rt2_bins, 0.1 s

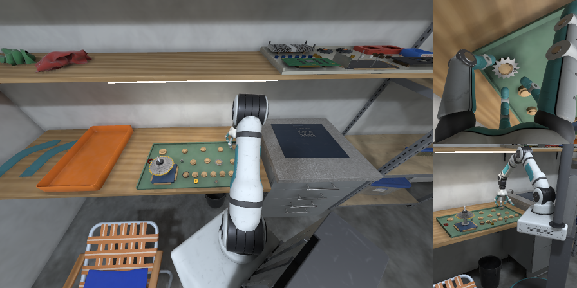R 513 -399 60, 0 0 -100, 39 92 0, 66, tips 0 -41 146, 111 -36 131, 24 34 146, -24 33 146, -109 -35 132. Base. Camera 8 136 781, 57 -42 -71, -59 -81 0

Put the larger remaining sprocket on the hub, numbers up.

0 128 128 128 128 128 115 148 128 128 128 128 128 128 128 128 128 128 128 128 128 128 128 128 128 128
